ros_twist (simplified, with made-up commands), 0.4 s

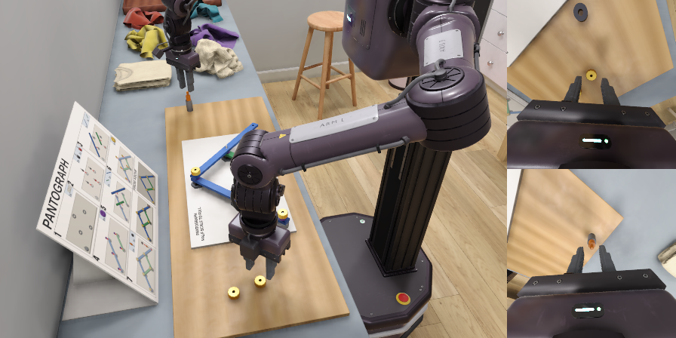R 556 -343 885, 0 0 -100, 65 -76 0, 29. L 454 398 846, 0 0 -100, -75 66 0, 37. Base. Camera 540 924 1541, -12 -77 -63, -98 18 -3

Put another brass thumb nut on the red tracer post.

right_twist: {linear: {x: 0.000, y: 0.000, z: 0.000}, angular: {x: 0.00, y: 0.00, z: 0.00}}
right_gripper: {position: 0.029}
left_twist: {linear: {x: 0.001, y: 0.002, z: -0.057}, angular: {x: 0.00, y: 0.00, z: 0.00}}
left_gripper: {position: 0.037}
cmd_vel: {linear: {x: 0.000, y: 0.000}, angular: {z: 0.000}}
